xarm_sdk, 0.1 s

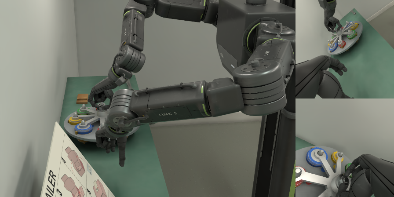R 536 1 882, 0 0 -100, 92 -39 0, 8, tips 14 25 90, 15 54 91, 6 36 55, -8 34 49, -18 34 44. L 507 283 877, 0 0 -100, -34 94 0, 62, tips 13 -2 105, 20 -77 106, 5 -77 105, -9 -34 55, -18 -33 50. Base. Camera 539 1175 1419, -12 -91 -39, -99 13 1
right.set_servo_cartesian([536.4, 0.8, 882.3, -180.0, 0.0, 66.9])
right.set_gripper_position(80)
right.move_thumb(14.4, 24.8, 90.1)
right.move_index(14.7, 53.6, 91.2)
right.move_middle(5.6, 36.4, 54.6)
right.move_ring(-8.1, 33.7, 49.0)
right.move_little(-18.1, 34.1, 44.3)
left.set_servo_cartesian([506.7, 283.0, 877.0, 179.8, -0.1, -160.0])
left.set_gripper_position(657)
left.move_thumb(13.0, -1.8, 104.7)
left.move_index(20.1, -76.7, 105.7)
left.move_middle(5.2, -76.8, 105.3)
left.move_ring(-8.6, -34.3, 55.5)
left.move_little(-17.7, -32.8, 49.9)
base.move(0.0, 0.0, 0.0)

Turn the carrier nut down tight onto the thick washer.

right.set_servo_cartesian([536.9, -0.9, 882.7, -179.9, 0.1, 68.7])
right.set_gripper_position(112)
right.move_thumb(14.4, 22.3, 90.0)
right.move_index(14.7, 56.0, 91.2)
right.move_middle(5.6, 36.4, 54.8)
right.move_ring(-8.2, 33.5, 48.8)
right.move_little(-17.3, 34.1, 44.2)
left.set_servo_cartesian([506.9, 281.6, 877.5, 179.8, -0.1, -160.0])
left.set_gripper_position(660)
left.move_thumb(13.0, -2.0, 104.7)
left.move_index(20.2, -76.6, 105.8)
left.move_middle(5.2, -77.3, 105.7)
left.move_ring(-8.7, -34.2, 54.8)
left.move_little(-18.2, -33.1, 49.1)
base.move(0.0, 0.1, 0.0)
